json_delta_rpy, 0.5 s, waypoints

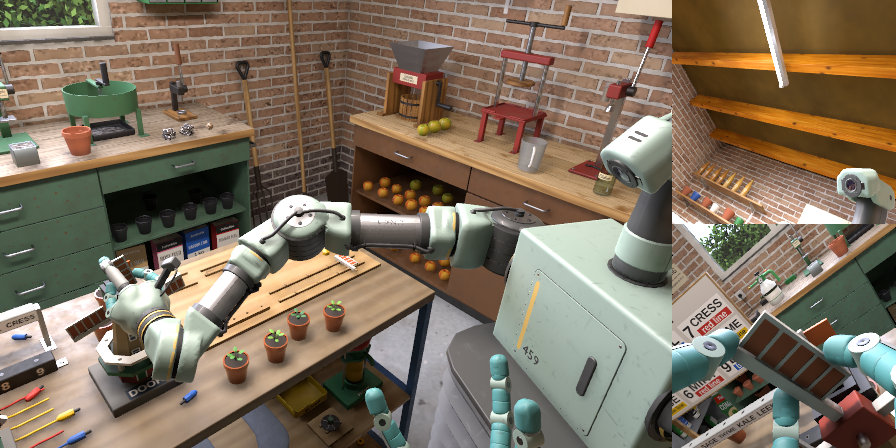R 705 -403 299, 42 -91 1, -34 -17 -92, 48, tips 0 -39 147, 29 20 147, -18 12 147. L 339 119 474, 5 -56 83, -6 82 56, 142, tips 0 82 147, 71 -41 147, -71 -41 147. Base. Camera 557 378 813, -27 -84 -48, -96 28 5

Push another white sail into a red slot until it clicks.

{"right": {"position": {"x": -0.3, "y": -1.5, "z": -3.8}, "rotation": {"roll": 1.0, "pitch": 1.2, "yaw": -0.2}, "grip": 0.23, "thumb": {"thumb_x": 0.0, "thumb_y": 5.1, "thumb_z": -0.6}, "index": {"index_x": -1.6, "index_y": 1.0, "index_z": 0.8}, "middle": {"middle_x": 1.0, "middle_y": 2.4, "middle_z": 1.4}}, "left": {"position": {"x": 0.4, "y": -1.2, "z": 0.1}, "rotation": {"roll": 0.1, "pitch": 0.0, "yaw": 0.0}}, "base": {"forward": -0.2, "left": 0.1, "turn_left": 0.0}}
